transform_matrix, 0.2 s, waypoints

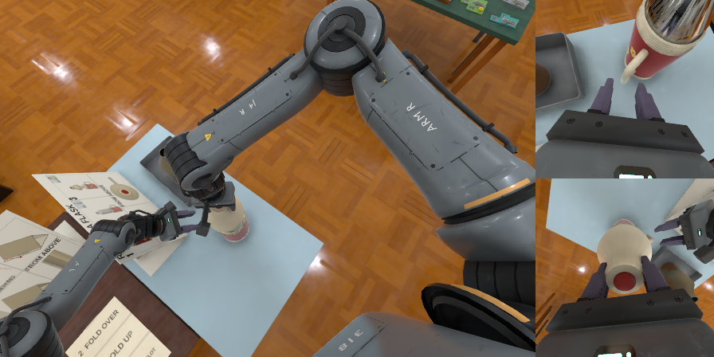R 428 -31 313, 0 1 -100, 52 86 1, 56. L 501 74 123, -11 -63 -77, -98 18 0, 40. Base. Camera 206 -32 986, 30 -21 -93, -58 -82 0
right matrix: -0.856 0.517 0.004 0.428 0.517 0.856 0.008 -0.031 0.001 0.009 -1.000 0.313; gripper: 0.056
left matrix: -0.140 -0.984 -0.114 0.501 -0.757 0.180 -0.628 0.074 0.638 -0.001 -0.770 0.123; gripper: 0.040
base: 0.000 0.000 0.000

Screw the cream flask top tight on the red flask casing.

right matrix: -0.907 0.422 0.005 0.428 0.422 0.907 0.012 -0.031 0.000 0.013 -1.000 0.291; gripper: 0.046
left matrix: -0.145 -0.983 -0.116 0.498 -0.757 0.186 -0.626 0.058 0.637 -0.003 -0.771 0.102
